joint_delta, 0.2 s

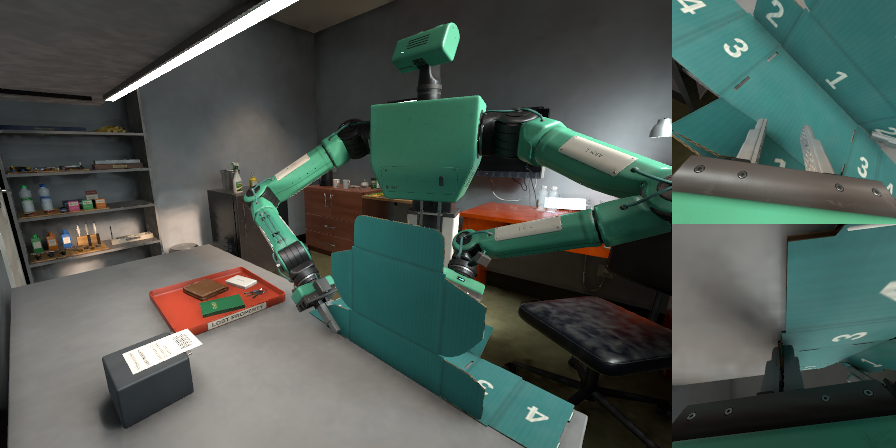R joints 44 45 -79 102 79 -31 -34, 527 -75 18, 20 72 -66, -97 25 -2, 2. L joints 64 45 -121 130 -8 -75 -48, 439 152 46, 73 -15 -67, 13 -93 34, 42. Torso joints 688. Base. Camera 1099 256 429, -84 -48 -23, -49 87 -2

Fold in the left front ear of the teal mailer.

R498498497495491499506498 L545522526561566477468501 B500500500
